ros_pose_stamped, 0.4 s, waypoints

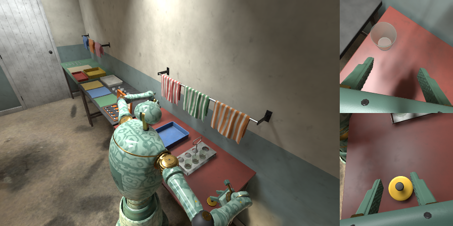R 304 -439 89, 0 71 -71, 100 0 0, 50. L 579 582 130, 45 18 -87, 36 -93 -1, 79. Base. Camera -307 -724 1084, 53 64 -55, 78 -63 2
right_pose: {position: {x: 0.3040, y: -0.4391, z: 0.0889}, orientation: {x: -0.654, y: -0.653, z: -0.269, w: 0.272}}
right_gripper: {position: 0.0498}
left_pose: {position: {x: 0.5791, y: 0.5822, z: 0.1300}, orientation: {x: -0.952, y: -0.175, z: -0.247, w: 0.050}}
left_gripper: {position: 0.0793}
base: {forward: 0.0000, left: 0.0000, turn_left: 0.000}

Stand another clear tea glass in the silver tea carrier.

right_pose: {position: {x: 0.3039, y: -0.4392, z: 0.0891}, orientation: {x: -0.654, y: -0.653, z: -0.269, w: 0.272}}
left_pose: {position: {x: 0.5981, y: 0.6248, z: 0.1199}, orientation: {x: -0.945, y: -0.204, z: -0.248, w: 0.061}}
base: {forward: 0.0002, left: 0.0000, turn_left: 0.000}
